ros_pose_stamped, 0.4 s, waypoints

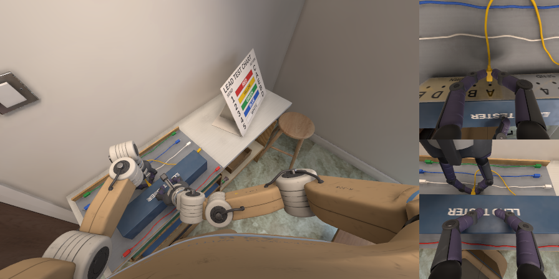R 355 99 108, 61 40 -69, 55 -84 0, 19, tips 0 -18 145, 0 18 146. L 398 183 64, 0 0 -100, 57 -82 0, 5, tips 0 12 145, 0 -10 145. Base. Camera 85 -15 737, 58 -12 -81, -20 -98 0
right_pose: {position: {x: 0.3549, y: 0.0992, z: 0.1078}, orientation: {x: -0.881, y: -0.261, z: -0.378, w: 0.115}}
right_gripper: {position: 0.0192}
right_thumb: {thumb_x: 0.0000, thumb_y: -0.0176, thumb_z: 0.1454}
right_index: {index_x: 0.0000, index_y: 0.0182, index_z: 0.1461}
left_pose: {position: {x: 0.3978, y: 0.1826, z: 0.0637}, orientation: {x: -0.955, y: -0.297, z: 0.001, w: 0.000}}
left_gripper: {position: 0.0053}
left_thumb: {thumb_x: 0.0000, thumb_y: 0.0115, thumb_z: 0.1445}
left_index: {index_x: 0.0000, index_y: -0.0103, index_z: 0.1453}
base: {forward: 0.0000, left: 0.0000, turn_left: 0.000}

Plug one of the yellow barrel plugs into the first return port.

right_pose: {position: {x: 0.3546, y: 0.0977, z: 0.1001}, orientation: {x: -0.883, y: -0.263, z: -0.374, w: 0.110}}
right_gripper: {position: 0.0230}
right_thumb: {thumb_x: 0.0000, thumb_y: -0.0226, thumb_z: 0.1476}
right_index: {index_x: 0.0000, index_y: 0.0179, index_z: 0.1468}
left_pose: {position: {x: 0.3926, y: 0.1792, z: 0.0619}, orientation: {x: -0.955, y: -0.296, z: 0.001, w: 0.000}}
left_gripper: {position: 0.0000}
left_thumb: {thumb_x: 0.0000, thumb_y: -0.0116, thumb_z: 0.1317}
left_index: {index_x: 0.0000, index_y: 0.0236, index_z: 0.1243}
base: {forward: 0.0000, left: 0.0001, turn_left: 0.000}
